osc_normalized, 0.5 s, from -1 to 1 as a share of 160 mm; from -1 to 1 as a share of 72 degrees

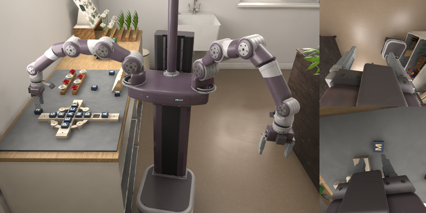R 140 -748 87, 8 -9 -99, -96 -28 -6, 50. L 398 502 161, 0 0 -100, 0 -100 0, 94. Base. Camera 1301 180 932, -82 -15 -55, -18 98 0

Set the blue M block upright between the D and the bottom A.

[-0.056, -0.159, -0.106, -0.017, 0.030, -0.151, -0.05, 0.000, -0.002, 0.001, 0.000, 0.000, 0.000, -1.00, 0.000, 0.000, 0.000]
